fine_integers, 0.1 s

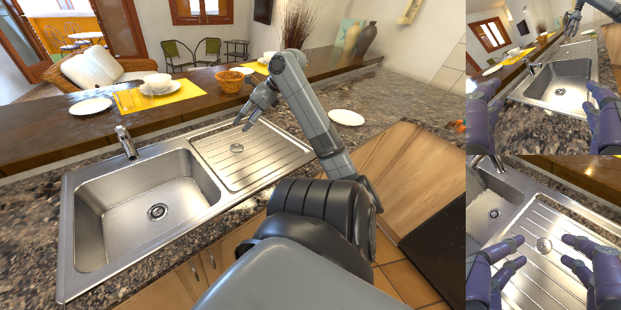R 417 -645 1067, 52 12 -85, 23 -97 0, 66, tips 22 -43 176, 22 43 176, -22 42 176, -22 -42 176. L 601 110 1103, 17 -94 -29, -94 -7 -34, 151, tips 22 88 176, 22 -88 176, -22 -88 176, -22 88 176. Camera 96 -71 1446, 41 -63 -66, -84 -55 0
41659,-64493,106688,-29392,-3383,-8501,6597,2211,-4261,17590,2211,4257,17604,-2211,4246,17573,-2211,-4234,17592,60106,10975,110318,13730,-16409,13784,15130,2211,8762,17588,2211,-8770,17584,-2211,-8770,17584,-2211,8771,17584

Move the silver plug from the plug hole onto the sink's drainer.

done
